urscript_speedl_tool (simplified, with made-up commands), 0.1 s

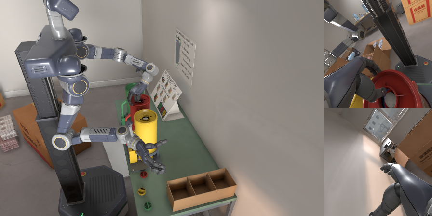R 28 710 675, 100 1 -6, -7 6 -100, 96, tips 16 -26 115, 21 120 115, 4 120 116, -12 121 113, -28 116 94. L -164 791 1201, -10 99 -8, 71 13 69, 39, tips 16 -20 124, 24 -73 125, 6 -74 125, -10 -43 56, -22 -42 51. Base. Camera 1779, 1 57 82, 100 -2 0

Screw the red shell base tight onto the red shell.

right: speedl(in_tool([0.000, 0.000, 0.000, 0.00, 0.00, 0.00]), a=5)
right: rq_move(0)
right: set_thumb([0.000, 0.000, 0.000])
right: set_index([0.000, 0.000, 0.000])
right: set_middle([0.000, 0.000, 0.000])
right: set_ring([0.000, 0.000, 0.000])
right: set_little([0.000, 0.000, 0.000])
left: speedl(in_tool([0.068, -0.007, 0.003, -0.03, 0.22, 1.66]), a=5)
left: rq_move(191)
left: set_thumb([0.000, 0.000, 0.000])
left: set_index([0.000, 0.000, 0.000])
left: set_middle([0.000, 0.000, 0.000])
left: set_ring([0.000, 0.000, 0.000])
left: set_little([0.000, 0.000, 0.000])
set_base([0.000, 0.000, 0.00])
